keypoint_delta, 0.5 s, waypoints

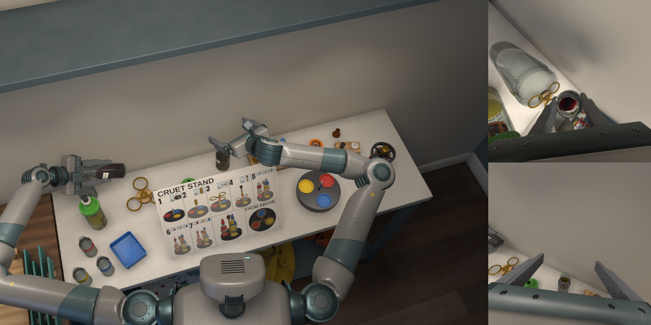R 8 1385 902, -48 58 66, 81 0 58, 128. L -419 1525 811, 67 60 44, 7 -64 76, 55. Base. Camera 1678, 4 87 49, 100 -4 0

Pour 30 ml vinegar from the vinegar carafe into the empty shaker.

R500499500 L484509495519445498545439522
